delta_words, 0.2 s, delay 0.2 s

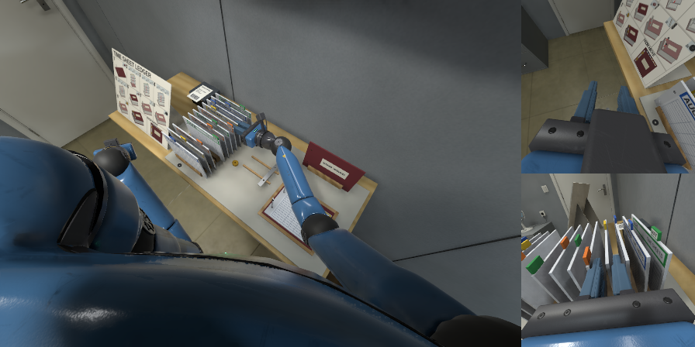R -98 597 574, -77 17 62, 62 0 78, 17. L -484 538 411, -51 58 64, 85 21 48, 36. Base. Head 17 60. Camera 741, 0 86 50, 100 0 0

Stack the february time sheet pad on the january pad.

R right 0 close 17 L right 0 B500500500
